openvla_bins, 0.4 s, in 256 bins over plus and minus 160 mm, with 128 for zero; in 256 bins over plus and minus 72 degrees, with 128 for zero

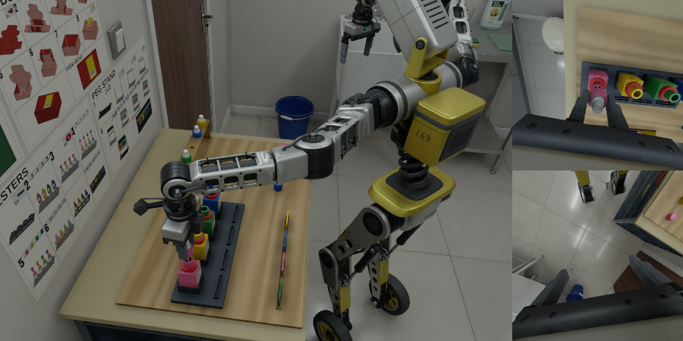R 360 -417 1458, -2 77 64, -82 35 -45, 110. L -160 180 926, -2 77 64, 23 -62 75, 31. Base. Camera 899, 2 -77 -64

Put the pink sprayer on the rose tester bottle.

128 128 128 128 128 128 255 128 133 132 128 128 128 49 128 128 128
